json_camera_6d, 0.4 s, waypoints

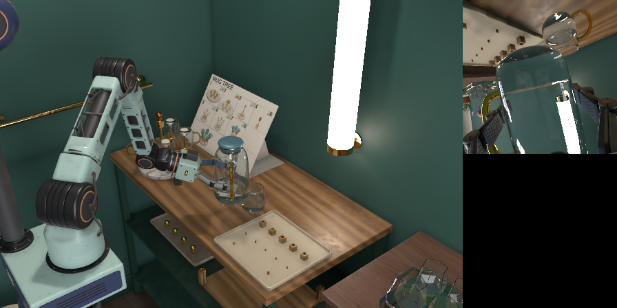R 6 75 1672, 96 26 15, -1 -48 88, 114. Base. Camera 1894, -2 -86 -51
{"arm": {"position": [0.006, 0.075, 1.672], "rotation": [-0.293, 0.841, 0.454, -0.006, -0.477, 0.879], "gripper": 0.114}, "base": [0.000, 0.000, 0.000]}

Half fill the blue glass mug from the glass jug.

{"arm": {"position": [-0.070, 0.075, 1.749], "rotation": [-0.260, 0.901, 0.347, -0.490, -0.432, 0.757], "gripper": 0.100}, "base": [0.000, 0.000, 0.000]}
